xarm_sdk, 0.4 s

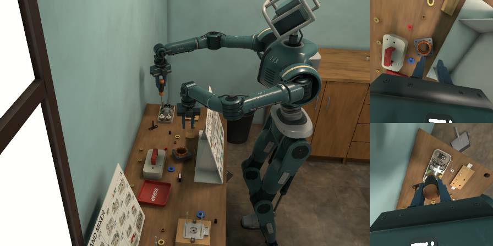R 614 -323 205, -1 -2 -100, -88 -47 2, 31. L 496 57 183, 0 -1 -100, -100 -1 0, 30. Base. Camera 655 1619 1275, -8 -82 -56, -100 8 2
right.set_servo_cartesian([614.3, -323.2, 204.8, 178.9, -0.9, -61.7])
right.set_gripper_position(236)
left.set_servo_cartesian([495.8, 56.6, 182.9, -179.9, -0.7, -89.4])
left.set_gripper_position(232)
base.move(0.0, 0.0, 0.0)

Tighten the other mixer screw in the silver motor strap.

right.set_servo_cartesian([616.1, -324.0, 200.3, 179.7, -1.0, -92.9])
right.set_gripper_position(0)
left.set_servo_cartesian([496.7, 56.0, 182.4, -180.0, -0.7, -89.4])
